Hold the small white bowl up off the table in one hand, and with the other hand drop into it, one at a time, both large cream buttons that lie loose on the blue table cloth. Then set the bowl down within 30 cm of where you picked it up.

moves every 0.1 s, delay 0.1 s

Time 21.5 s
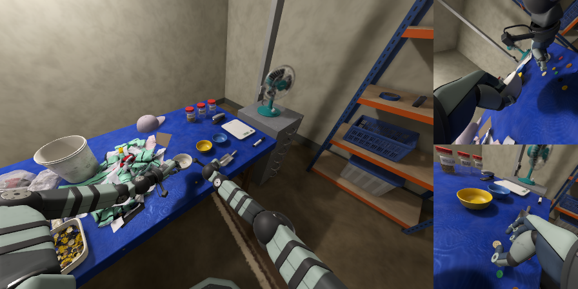C541 R485660380460584537566498575018t514518591i514561592m505537562r492534556e536614285 L447643362528582550459557429000t513469605i519457606m504458604r490457602e386577279

R500514500
R502511499
R502506498
hold
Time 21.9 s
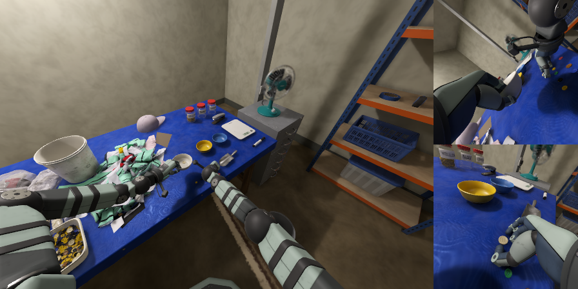C541 R484665381459584536566500575018t514518591i514560591m505537562r492534556e529611285 L447643362528582550459557429000t513469605i519457606m504458604r490457602e386577280

Rt499500500
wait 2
Rt500503500i500497501
Rt500505500i500496501
hold
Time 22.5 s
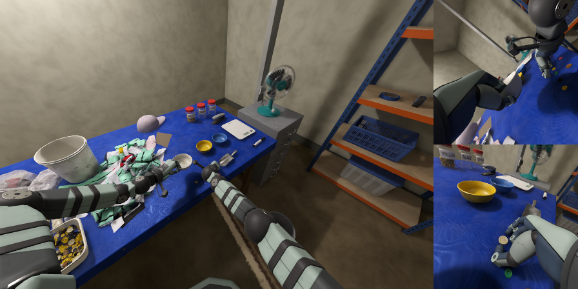C541 R484665381459584536566500575016t515519590i514559591m505537562r492534556e528611285 L447643363528582550459557429000t513469605i519457606m504458604r490457602e386577280

R501502497i500495500
Ri500495500
Rt499502500
Rt499502500i500496500
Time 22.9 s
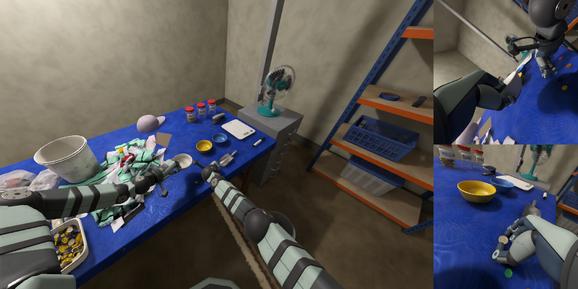C541 R484665381459584536566500575010t515523590i515554591m505537562r492534556e528611285 L447643363528582550459557429000t513469605i519457606m504458604r490457602e386577280

Rt499503500i500496500
Rt499504500i500498500
Rt499501500
Rt500503499i501497499m500500497r500500498
Ri501497498
R502499498t500504499i501496499r500500497
R502495498m500500497
R501489497500499500500i500495498r500500498
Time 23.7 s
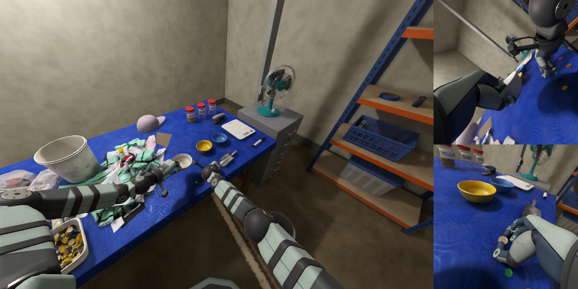C541 R484665381459584536566500575007t515524590i515552591m505537560r492534554e528611285 L447643363528582550459557429000t513469605i519457606m504458604r490457602e386577280

R500484496501498500500i500496499m500500497r500500498e509506499
R499479494503495500500t500503499i500497499r500500498
R495474492505491499500r500501498
R492470489507487498500
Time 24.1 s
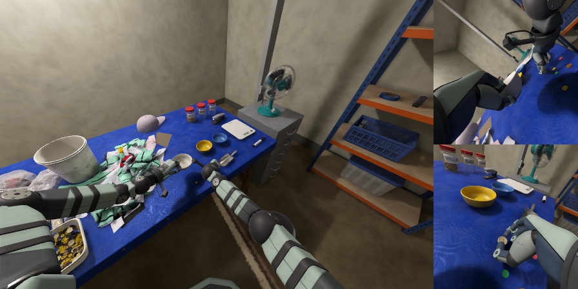C541 R484660380458583536563499577007t515524591i515552592m505537557r492534551e533614284 L447643362528582550459557429000t513469605i519457606m504458604r490457602e386577279

R490465487508484498500m500500501
R489463486508483498500
R488463486509482498500e518503500
R486466488509482499500e512502500
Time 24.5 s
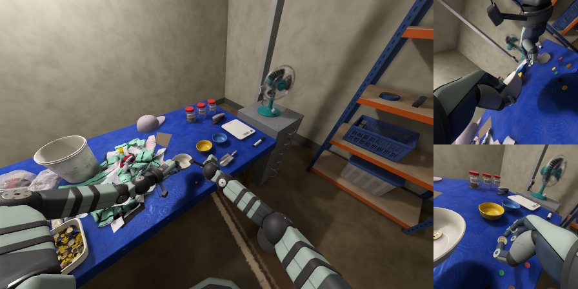C541 R479647375453581535546488588007t515524591i515552592m505537557r492535550e544617285 L447643362528582550459557429000t513469605i519457606m504458604r490457602e386577279

R483470490509482499500r500500501
R479474492508483498500
R474479494508483498500
R468485497507484499500
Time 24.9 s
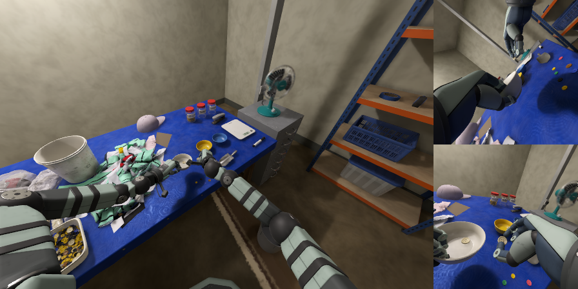C541 R471634371446578532522476595007t515524591i515552592m505537557r492535550e548616285 L447643362528582550459557429000t513469605i519457606m504458604r490457602e386577279

R464493500507486499500
R467497501506489499500e476488504
R477500501504493499500e479492502
R488500500 Lt501476489r501503499
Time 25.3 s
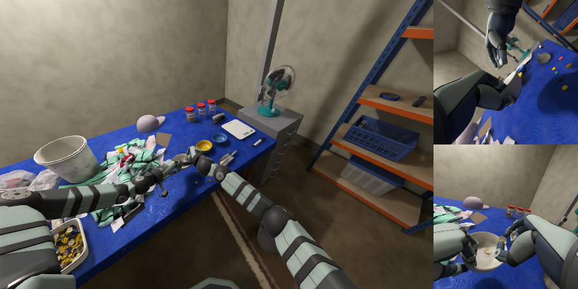C541 R457630371442576528502467594007t515524591i515551592m505537557r492535551e542611288 L447643362528582550459557429000t513469605i519457606m504458604r490457602e386577279

R496500499501499500500
R500499499
hold
hold
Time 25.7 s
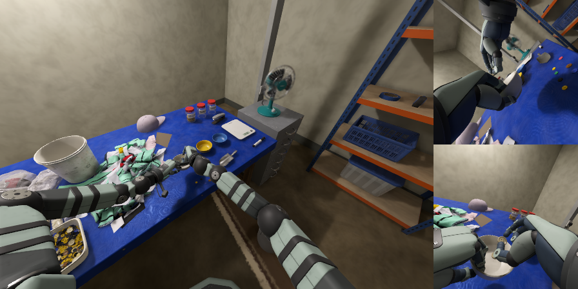C541 R454631371441576527499465594007t515524591i515551592m505537557r492535551e539610288 L447643362528582550459557429000t513468605i519457606m504458604r491456602e386577279

hold
Rt500501499i500499499
Rt500499500i500499500
Ri500501500
hold
Rt500498500i500504500m500500501r500500501
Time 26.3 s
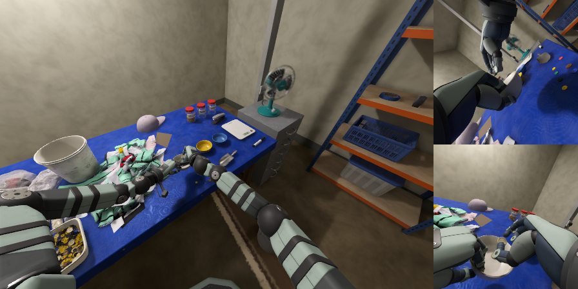C541 R454631371441576528499465594008t515524591i515552592m505537557r492535551e539610288 L447643362528582550459557429000t513468605i519457606m504458604r491456602e386577279

Rt499495501i499507500m500500503r500499503
Rt499493500i499508500m500500504r500499503
Rt499496500r500499503
Rm500500502
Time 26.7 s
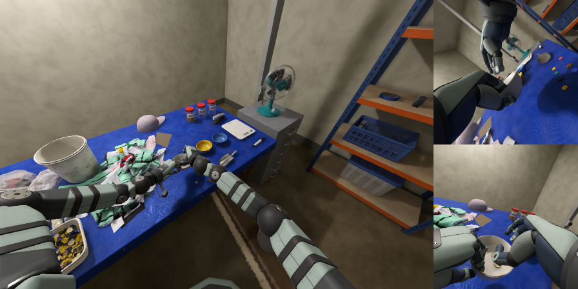C541 R454631371441576528499465594017t514518591i514559592m505537560r492534553e539610288 L447643362528582550459557429000t513468605i519457606m504458604r491456602e386577279

hold
R503497497m500500501r500500501
R507495495
R515491491
R524487487
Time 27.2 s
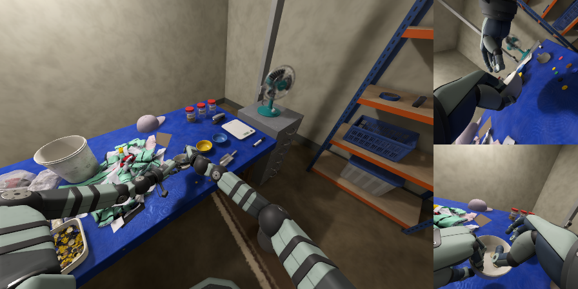C541 R455630370441576528499465594018t514518591i514561592m505537562r492534555e540611288 L447643362528582550459557429000t513468605i519457606m504458604r491456602e386577279

R533483483e532512495
R539481479e535514492
R542482477e540508493 L501501499
R543482476e546496496 L502505500
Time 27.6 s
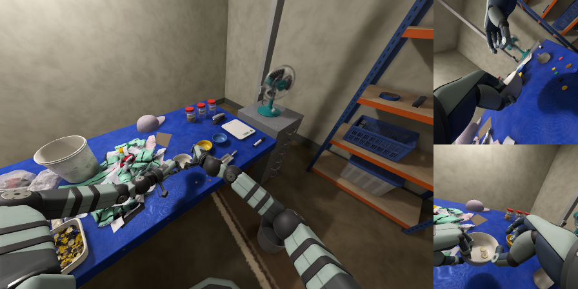C541 R467624364441576528499465594018t514518591i514561592m505537562r492534555e553615286 L447643362528582550459557429000t513468605i519457606m504458604r491456602e386577279

R541484478e545490497 L505511502
R537486480e540488496 L507518504500500500500
R530489484e533487497 L506520504
R520492489e523488498 L505515503
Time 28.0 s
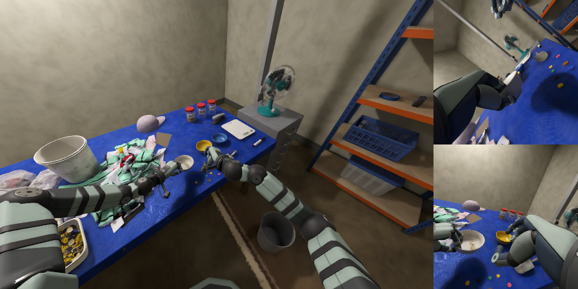C541 R484618356441576528499465594018t514518591i514561592m505537562r492534555e571613284 L449648364528582550459557429000t513468605i519457606m504458604r491456602e388580283

R511496493e513492499 L503508501
hold
R501499498 L500500499
hold
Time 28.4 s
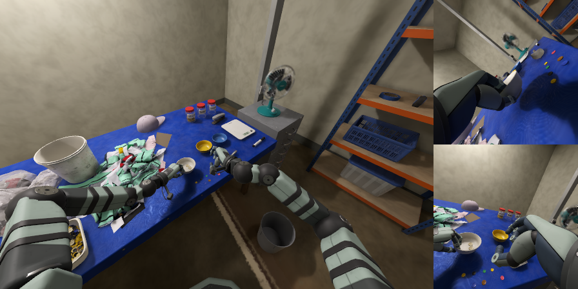C541 R489616353441576527499465594018t514518591i514561592m505537562r492534555e578610283 L450653365529582550459557429000t513468605i519457606m504458604r491456602e391582285

hold
hold
L501502498
L501506499
L500511499
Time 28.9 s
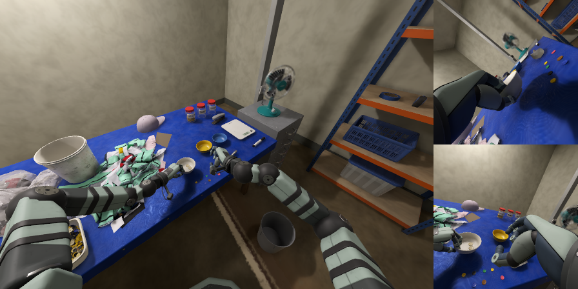C541 R489616353441576527499466594018t514518591i514561592m505537562r492534555e578610284 L450653365529582550459557429000t513468605i519457606m504458604r491456602e391583285

L501513499
L501512498
L501508499
L501504499
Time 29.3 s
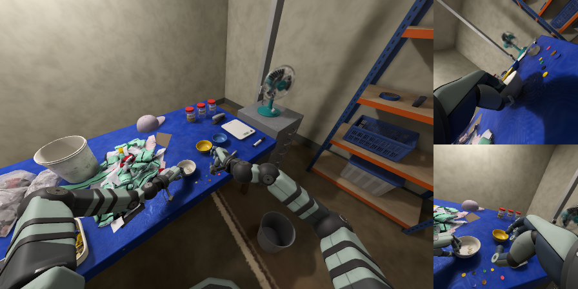C541 R489616353441576527499466594018t514518591i514561592m505537562r492534555e578610284 L450658364528582550459557429000t513468605i519457606m504458604r491456602e393586287

Lt501482493i498511495r500503499
Lt500494498i499504498m500501499r500501500
Lt500501500i500500499m500499500r500499500
Li500499500
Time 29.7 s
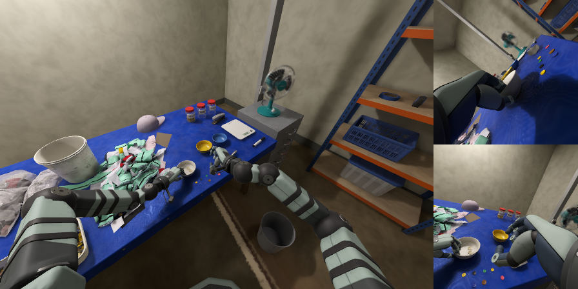C541 R489616353441576527499466594018t514518591i514561592m505537562r492534555e578610284 L450660365529582550459558429000t513469605i519456606m504458604r490456602e393587287

Lt500501500m500499500r500498500
Li500499500m500499500
Lt500503500i500498500m500496500r500497500
Lt500506499i500490500m500492500r500493500
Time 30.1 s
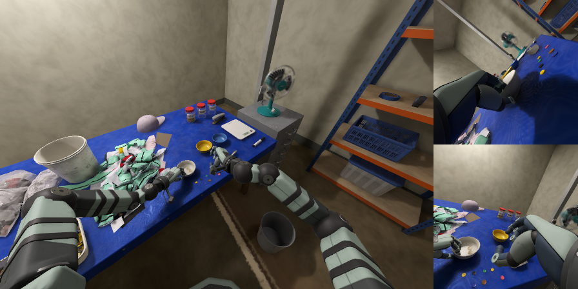C541 R489616353441576527499466594018t514518591i514561592m505537562r492534555e578610284 L450660365528582550459557429003t513471605i519454606m504456604r490454602e393587287

Lt499509499i500487499m500489501r500493499
Lt499507500i499488499m500490501r499490500
Li499495499
Li499499500
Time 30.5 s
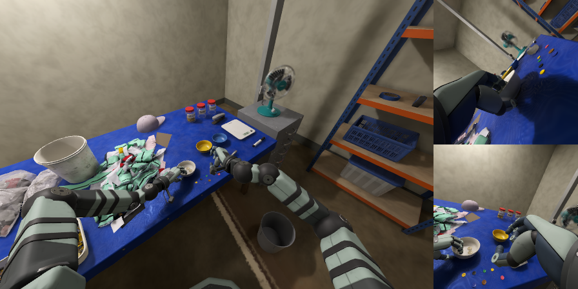C541 R489616353441576527499466594018t514518591i514561592m505537562r492534555e578610284 L450660365529582550459557429020t513477604i519443605m504446605r490447602e393587287

L500499499t500504500m500497500r500497500
L499496497t500509500i499497500m500495500r500495500
L497491494t500513500i500493500m500492500r500492500e493497494
L494482489t500514500i500491500m500491500r500491500e486491487
